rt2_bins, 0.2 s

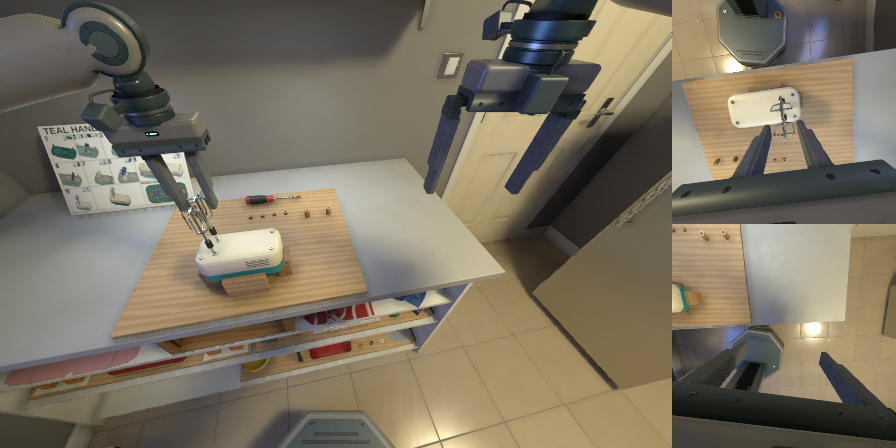R 452 -224 1194, 0 0 -100, 0 -100 0, 128. L 501 284 1115, 0 0 -100, -21 98 0, 45. Base. Camera 138 1 1401, 73 0 -69, 0 -100 0

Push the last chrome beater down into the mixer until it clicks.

0 128 128 128 128 128 128 0 128 128 141 128 128 128 165 128 128 128
